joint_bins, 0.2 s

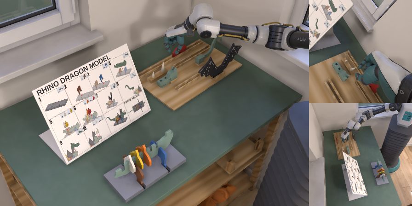R joints 12 58 92 39 -69 30, 477 -577 171, 0 -2 -100, 89 -45 1, 7, tips 15 31 124, 16 63 125, 7 44 74, -10 40 66, -21 39 59. Torso joints 377. Base. Camera 719 743 1152, -9 -71 -70, -99 10 3

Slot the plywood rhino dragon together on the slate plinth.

123 139 109 132 138 139 20 128 128 128 128 128 128 128 128 128 128 128 128 128 128 128 128 128 128 128
